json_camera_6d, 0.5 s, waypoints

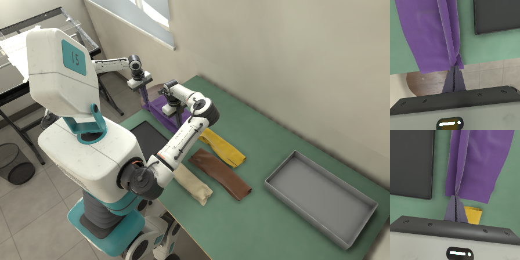R -83 -23 1313, 8 65 76, 73 -56 40, 3. L -287 -173 1461, 7 65 76, -73 55 -40, 2. Base. Camera 1025, -7 -65 -76
{"right": {"position": [-0.083, -0.023, 1.313], "rotation": [-0.681, -0.522, 0.513, 0.728, -0.556, 0.400], "gripper": 0.003}, "left": {"position": [-0.287, -0.173, 1.461], "rotation": [0.681, 0.523, -0.512, -0.728, 0.555, -0.403], "gripper": 0.002}, "base": [0.000, 0.000, 0.000]}

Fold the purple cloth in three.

{"right": {"position": [-0.076, -0.012, 1.334], "rotation": [-0.682, -0.523, 0.512, 0.728, -0.557, 0.400], "gripper": 0.003}, "left": {"position": [-0.279, -0.162, 1.482], "rotation": [0.682, 0.523, -0.511, -0.728, 0.556, -0.401], "gripper": 0.003}, "base": [0.000, 0.000, 0.000]}
